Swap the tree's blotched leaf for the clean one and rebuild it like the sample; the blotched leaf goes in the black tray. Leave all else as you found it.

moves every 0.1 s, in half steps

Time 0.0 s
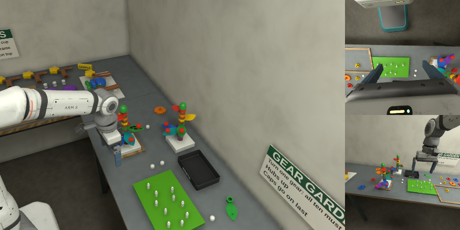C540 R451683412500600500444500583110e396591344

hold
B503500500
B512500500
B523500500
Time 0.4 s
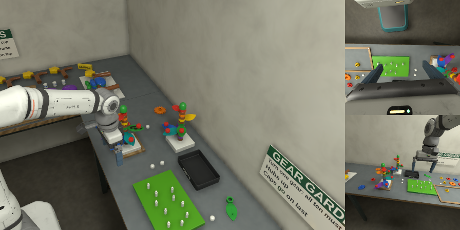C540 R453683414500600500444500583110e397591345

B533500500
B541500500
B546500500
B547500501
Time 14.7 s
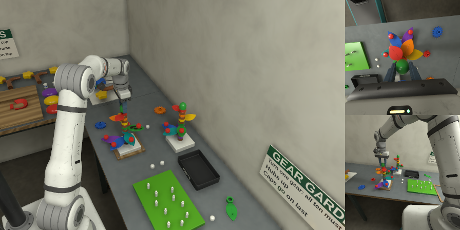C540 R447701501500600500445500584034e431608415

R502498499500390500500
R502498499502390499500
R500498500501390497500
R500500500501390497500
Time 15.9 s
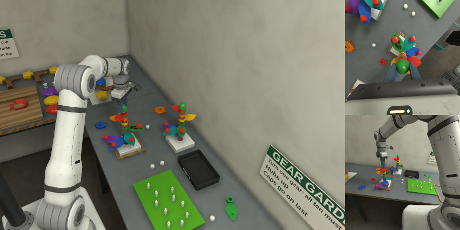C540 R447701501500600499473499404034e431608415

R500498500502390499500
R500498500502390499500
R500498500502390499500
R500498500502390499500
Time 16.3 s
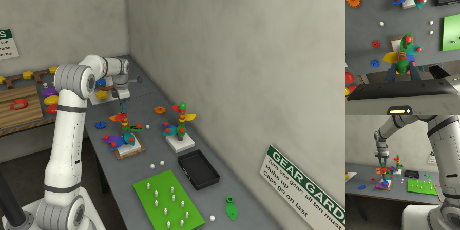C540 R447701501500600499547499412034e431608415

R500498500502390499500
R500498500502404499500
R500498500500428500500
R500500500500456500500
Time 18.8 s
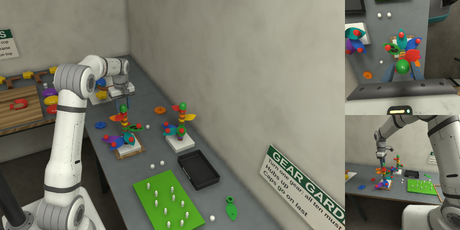C540 R448700501500600500408500461044e431608415

R500498500501618502500
R500500500500620500500
R500500500498620501500
R499500498498620501500
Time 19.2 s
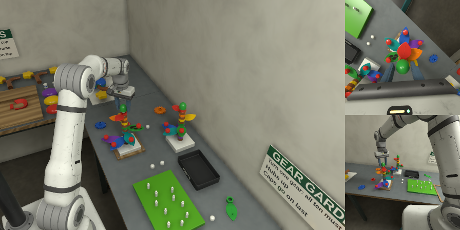C540 R448700501500600500409500541044e431608415

R500500500501620502500
R500500500502620499500
R500498500500620500500
R500498500501618502500
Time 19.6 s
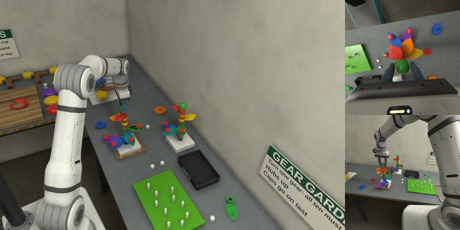C540 R447700501500600500469500595044e431608415

R500500500501614502500
R500500500500592500500
R499500498500562500500
R500500500500530500500
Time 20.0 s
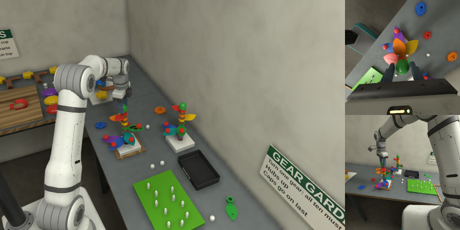C540 R447700501500600500525500597044e431608415

hold
R500500500500502500500
R498500501500500500460
R500498500500500500460
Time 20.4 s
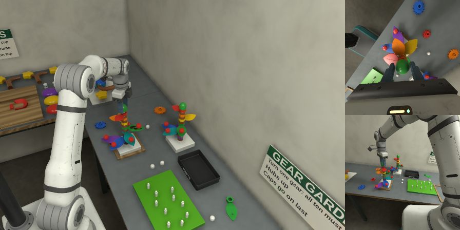C540 R447700501500600500527500596039e431608415

R500498500500500500460
R500500500500500500465
R500500500500496500500
R500500500500478500500
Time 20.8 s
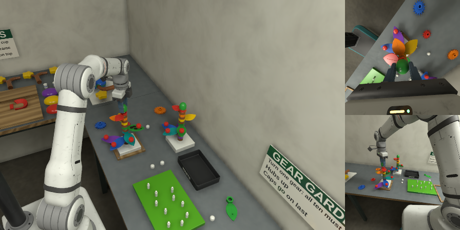C540 R447700501500600500525500597034e431608415

R500500500500456500500
R500500500500426500500
R500500500500404500500
R500500500500392500500
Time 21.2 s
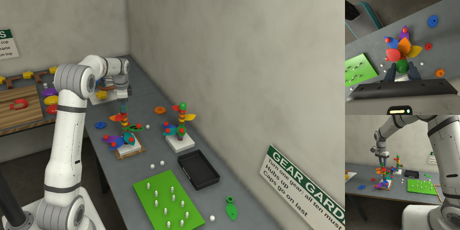C540 R447700501500600500471500596034e431608415

R499500498500390500500
R499500498500390500500
R499500498499390498500
R500500500499390498500
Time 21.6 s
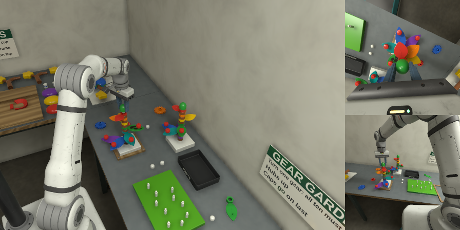C540 R447700501500600500413500549034e431608415

R500500500500390500500
R502500499500390500500
R502500499501390497500
R500500500501390497500
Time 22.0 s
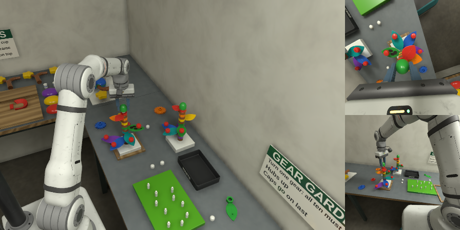C540 R447700501500600500403500476034e431608415

R500500500499390498500
R502500499499390498500
R501498497502390499500
R502498499502390499500
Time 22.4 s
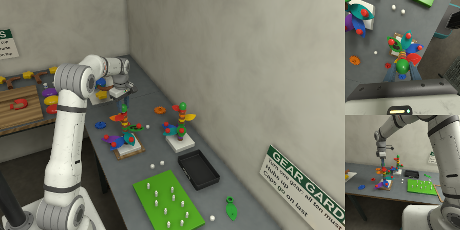C540 R447700501499600500447500415034e431608415

R500500500501390497500
R500500500501390497500
R500500500501390497500
R500500500502390499500
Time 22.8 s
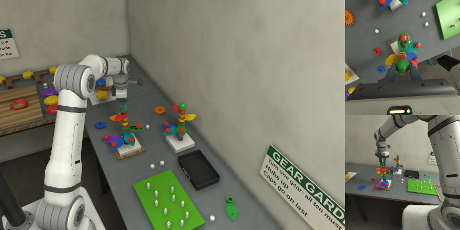C540 R447700501500600500520500402034e431608415

R500500500502390499500
R500500500502390499500
R500498500502394499500
R500500500500414500500
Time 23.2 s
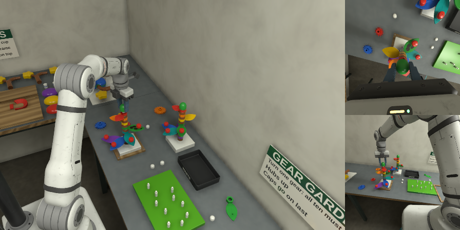C540 R447700501500600500581500442034e431608414

R500500500500440500500
R500500500500470500500
hold
hold
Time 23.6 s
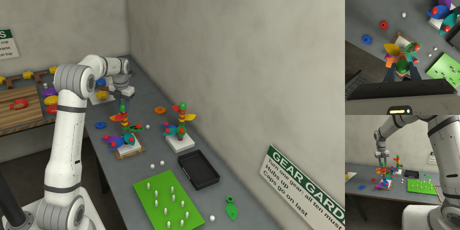C540 R447700501500600500591500458034e431608415

R500500500500500500510
hold
hold
hold
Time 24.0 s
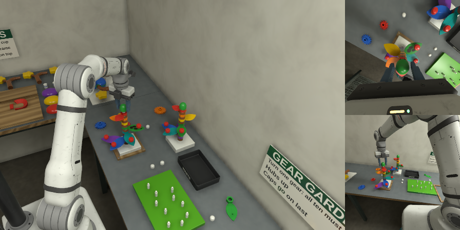C540 R447700501500600499591500458044e431608415

R500498500500504500500
R500498500500528500500
R500500500500556500500
R500500500503586501500
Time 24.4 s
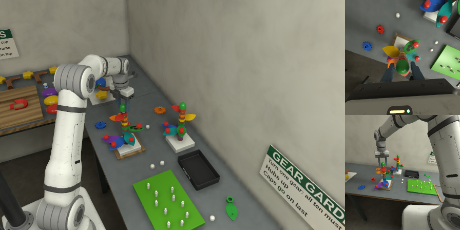C540 R447700501500600499577500437044e431608415

R500500500503606501500
R500498500500616500500
R499500498498618501500
R500500500498620501500
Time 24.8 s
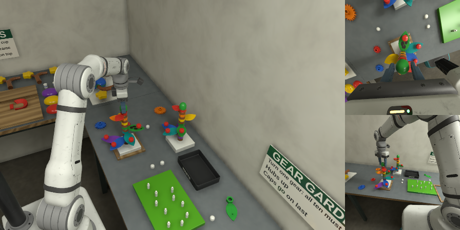C540 R447700501500600500509500400044e431608414

R500500500500620500500
R500500500500620500500
R500500500500620500500
R500498500501620502500
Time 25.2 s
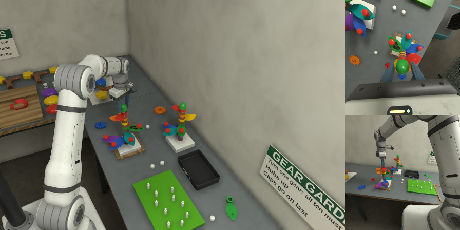C540 R448700501500600500432500427044e431608415

R500498500501620502500
R499500498500620500500
R500500500500618500500
R500500500500618500500
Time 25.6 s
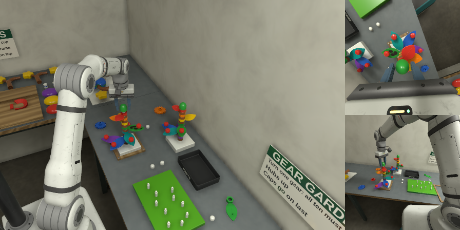C540 R447700501500600500400500490044e431607414

R500500500500620500500
R500500500500620500500
R500500500501620502500
R500498500501620502500
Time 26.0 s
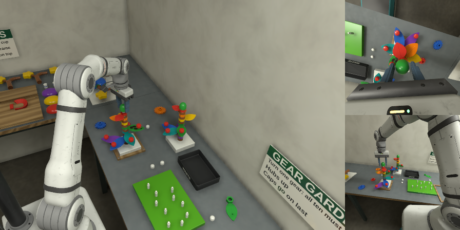C540 R448700501500600500433500574044e431608414

R499498498501620502500
R500500500500618500500
R500500500500614500500
R500500500500592500500
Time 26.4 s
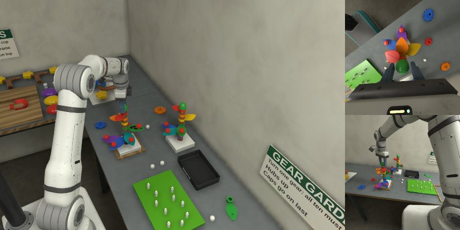C540 R448700501500600500507500600044e431608414

R500500500500562500500
R499500498500530500500
R500500500
R500500500500502500500
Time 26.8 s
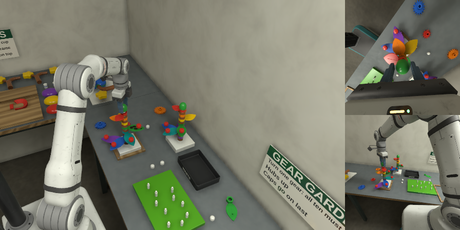C540 R447700501500600500527500596044e431608414

R500500500500500500460
R500500500500500500460
R500498500500500500460
hold
R500500500500500500464
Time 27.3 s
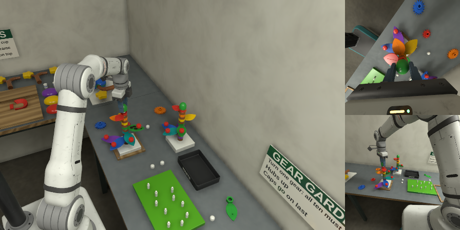C540 R448700501500600500527500596036e431608415

hold
R500498500500496500500
R500498500500478500500
R500498500500456500500
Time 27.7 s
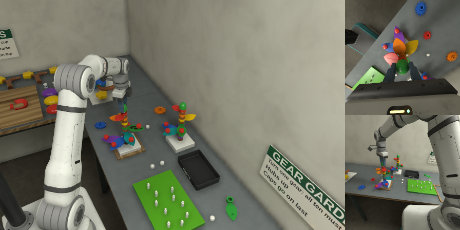C540 R448700501500600500518500598035e431608415

R500498500500426500500
R500498500500404500500
R500498500500392500500
R500498500500390500500
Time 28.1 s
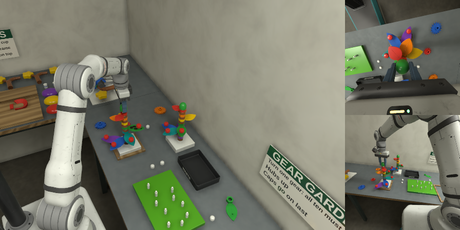C540 R448700501500600500454500589035e431608414

R499498498500390500500
R499498498500390500500
R500498500500390500500
R500498500499390498500
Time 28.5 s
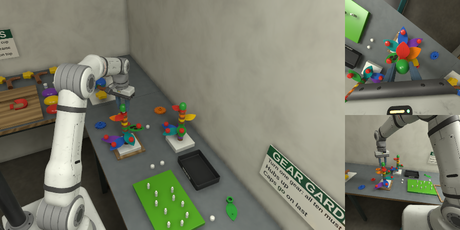C540 R447700501500600500405500532035e431608414

R500498500499390498500
R502498499500390500500
R502498499502390499500
R500498500501390497500
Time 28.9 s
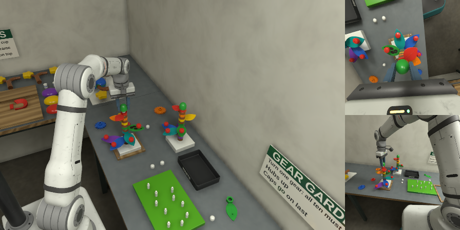C540 R447700501499600500409499458035e431608414

R500498500501390497500
R500498500499390498500
R502498499502390499500
R501498497502390499500
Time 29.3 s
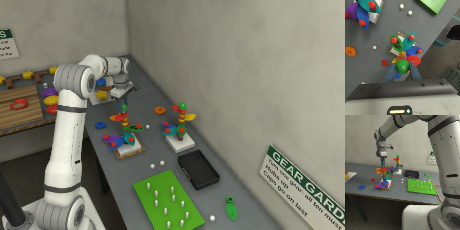C540 R448699501499600500464499407035e431608414

R500498500502390499500
R500498500501390497500
R500498500501390497500
R500498500502390499500
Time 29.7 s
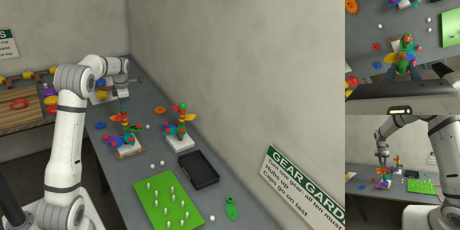C540 R447699501500600500539500408035e431608414

R500498500502390499500
R500498500500394500500
R499500498500414500500
R500500500500442500500
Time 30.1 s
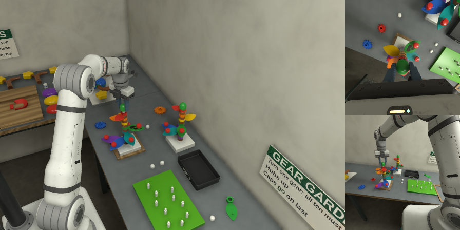C540 R447699501500600500587500451035e431607414

R500496500500470500500
R500492500
R500494500500498500500
hold
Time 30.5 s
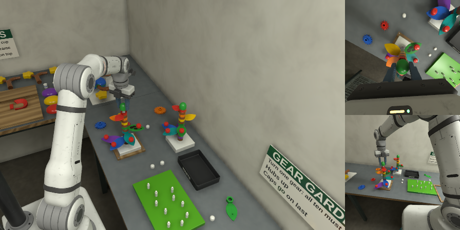C540 R447698501500600500591500459035e431607414

hold
R499484498
R497472499
R485472506
R467490515
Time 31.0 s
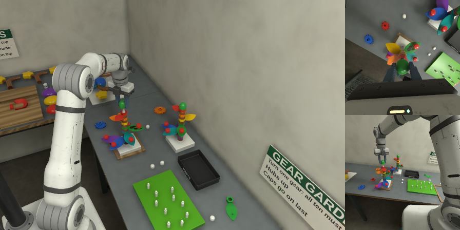C540 R446694501500600500591500458035e430607413

R445520529
R426550536
R423578538
R428592535
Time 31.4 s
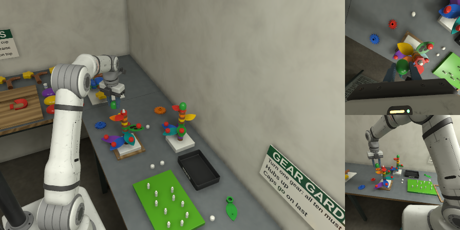C540 R435700506500600500591500458035e426611420

R434602533
R435604532
R435606532500498500500
R437604531
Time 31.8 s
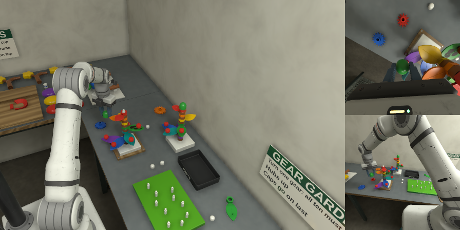C540 R422721513500600499591500458035e420621431

R436604529
R437604531
R442604528
R451602523
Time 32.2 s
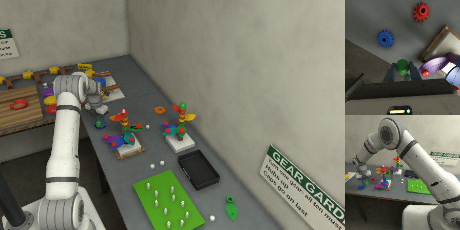C540 R408745520500600499591499459035e414635442

R469590514
R486574507
R497548504503500501500
R500528500
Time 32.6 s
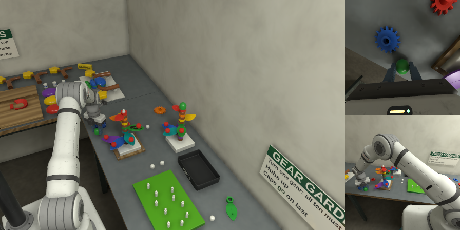C540 R404761522500600500591500459035e411645448

hold
R499502498500500500519
R500500500
hold
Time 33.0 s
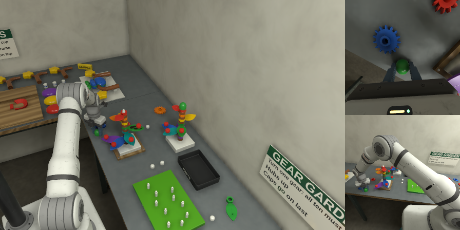C540 R403762522500600500591500459037e411645448

hold
hold
hold
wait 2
R500484500500500500492
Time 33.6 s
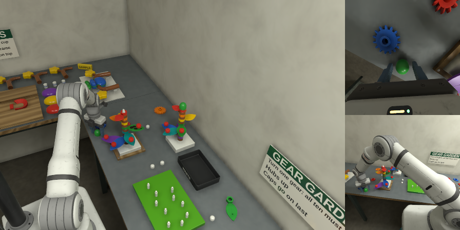C540 R404762522500600500591500459054e411645448

R502464499
R504438495502502499500
R509422491504504498500
R517406489507510496500
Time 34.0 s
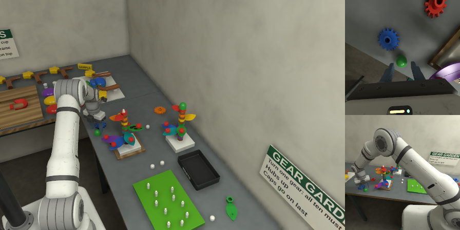C540 R404752521501600501591500458046e412638444

R525400483512514493500
R536394474518520491500
R545392465520526487500
R552392461521530484500
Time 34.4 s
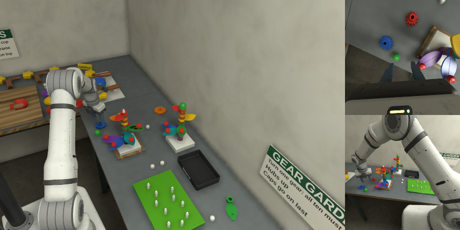C540 R410733517506599510586500449046e414621431

R556396460523532483500
R562400454523534479500
R568404449525538475500
R572410444525540471500
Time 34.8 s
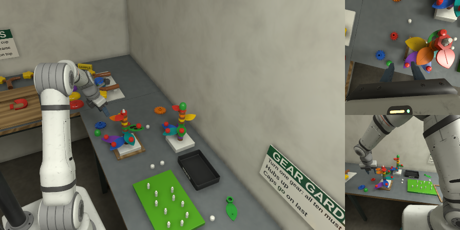C540 R423710507525594524569500428046e416606413

R577420444524542469500
R578442455519536472500
R574468473513528477500
R572502499506518486500
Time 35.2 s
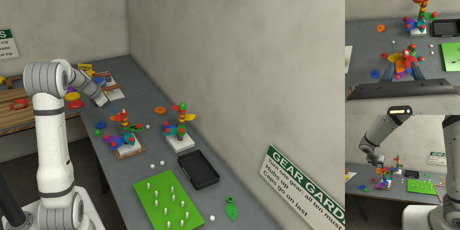C540 R439698498548583528550501413046e417600402

R566524518503508492500
R546534519
R522530511
R504520503
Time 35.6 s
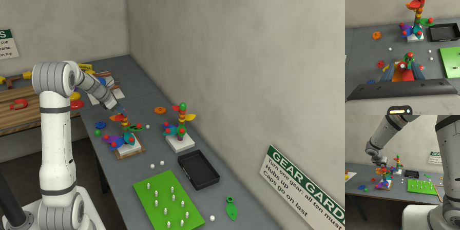C540 R448703501552581527546500411046e420603407

R501510502
R501504502
hold
hold
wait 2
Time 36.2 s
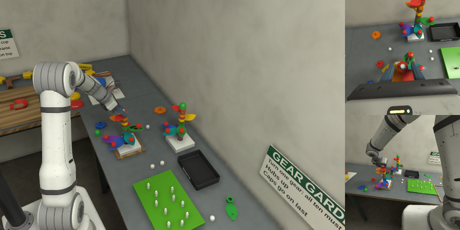C540 R448705501552581527547500412046e420603408

R499500498500502500460
R500500500500502500460
R500500500500500500460
R500500500500500500460
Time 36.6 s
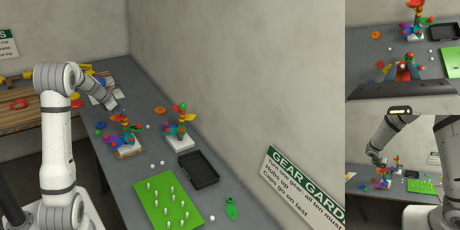C540 R448705501552581527546500411029e420603408

hold
hold
hold
hold
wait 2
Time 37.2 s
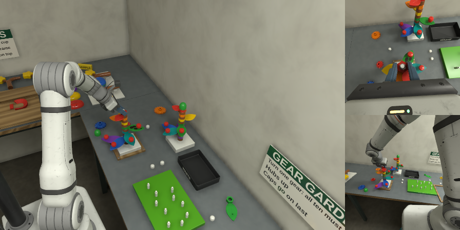C540 R448705501552581527546500411028e419603408

R500484500
R500466500
R498440501
R495428507
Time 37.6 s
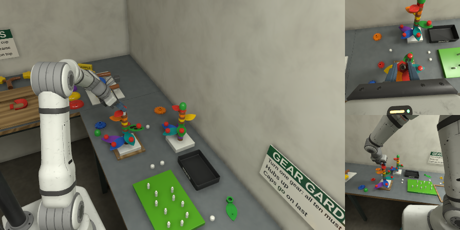C540 R448697502552581527546500411028e420602406

R482436525500504500500
R468460546500510500500
R453498570500514500500
R446532582500516500500
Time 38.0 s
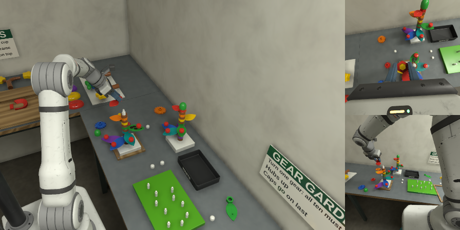C540 R441691512554581523539500408028e417604410

R450568576500516500500
R457594561500512500500
R470610545502508499500
R476616535502506499500
